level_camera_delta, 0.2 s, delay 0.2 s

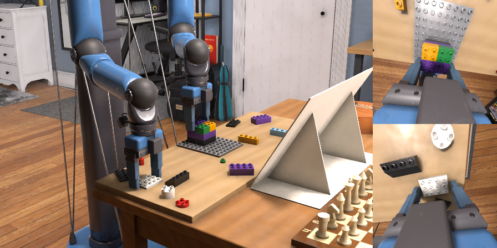R -112 529 1184, 0 100 0, -60 0 -80, 76. L 27 480 1477, 0 100 0, -62 0 -78, 63. Base. Camera 561, 0 31 95, 100 1 0

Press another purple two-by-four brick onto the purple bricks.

R500500500501500500460 L500500500500500500515 B500500500
